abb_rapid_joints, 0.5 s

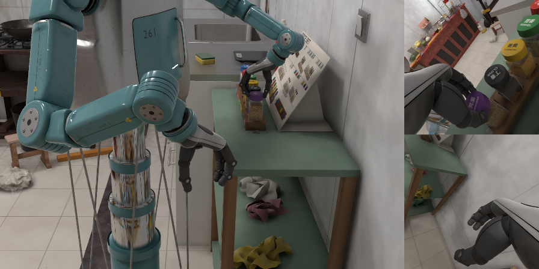R joints 17 33 4 103 65 -95 -47, 422 -309 213, 0 0 -100, 50 86 0, 54, tips 15 12 124, 21 81 126, 4 81 125. L joints 5 70 -27 100 84 -104 -149, 212 447 126, 0 -1 -100, 98 20 0, 39, tips 16 -17 125, 20 -71 125, 4 -71 125. Torso joints 480. Base. Camera 806 -1019 680, -44 80 -41, 87 49 1
T_ROB_R: MoveAbsJ [17.4,33.5,3.9,102.6,65.2,-94.6,-46.8], vmax, fine, tool0;
T_ROB_R: g_MoveTo 54.1;
T_ROB_R: Set_thumb [15.2,12.1,124.3];
T_ROB_R: Set_index [21.2,81.0,125.6];
T_ROB_R: Set_middle [4.0,81.4,125.3];
T_ROB_L: MoveAbsJ [5.2,69.9,-27.1,100.5,84.1,-104.3,-149.4], vmax, fine, tool0;
T_ROB_L: g_MoveTo 39.5;
T_ROB_L: Set_thumb [16.3,-17.0,124.7];
T_ROB_L: Set_index [20.4,-71.4,125.4];
T_ROB_L: Set_middle [4.3,-71.5,124.7];
Set_torso [480.2];
Set_base [0.0,0.0,0.0];

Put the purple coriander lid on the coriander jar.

T_ROB_R: g_MoveTo 53.8;
T_ROB_R: Set_thumb [15.2,12.7,124.5];
T_ROB_R: Set_index [21.1,81.2,125.6];
T_ROB_R: Set_middle [4.1,80.9,125.4];
T_ROB_L: MoveAbsJ [12.8,70.8,-39.0,106.0,75.1,-106.4,-161.2], vmax, fine, tool0;
T_ROB_L: g_MoveTo 24.4;
T_ROB_L: Set_thumb [16.2,-35.9,121.6];
T_ROB_L: Set_index [20.1,-60.6,123.2];
T_ROB_L: Set_middle [4.1,-66.2,124.0];
Set_base [0.1,0.2,0.0];
